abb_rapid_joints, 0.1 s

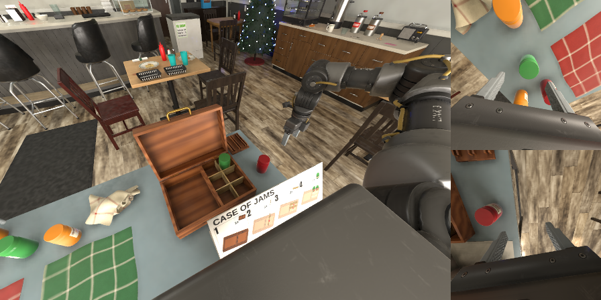R joints 113 68 -124 101 -77 6 -73, 445 -525 181, 0 0 -100, 23 -97 0, 79. L joints 106 55 -129 68 -69 18 -30, 531 586 163, 0 1 -100, -74 68 0, 84. Torso joints 780. Base. Head -26 49. Camera 121 -34 673, 60 -29 -75, -43 -90 0
T_ROB_R: MoveAbsJ [113.5,68.1,-123.7,100.6,-77.1,6.3,-72.7], vmax, fine, tool0;
T_ROB_R: g_MoveTo 79.3;
T_ROB_L: MoveAbsJ [106.4,55.1,-129.3,68.0,-69.5,17.8,-29.6], vmax, fine, tool0;
T_ROB_L: g_MoveTo 84.3;
Set_torso [780.0];
Set_base [0.0,0.0,0.0];
Set_head [-25.7,48.7];

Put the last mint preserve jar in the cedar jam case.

T_ROB_R: MoveAbsJ [112.2,65.4,-123.0,99.3,-75.8,7.3,-73.3], vmax, fine, tool0;
T_ROB_L: MoveAbsJ [107.6,58.3,-129.4,70.0,-70.2,16.4,-29.6], vmax, fine, tool0;
Set_base [0.0,0.0,-1.8];
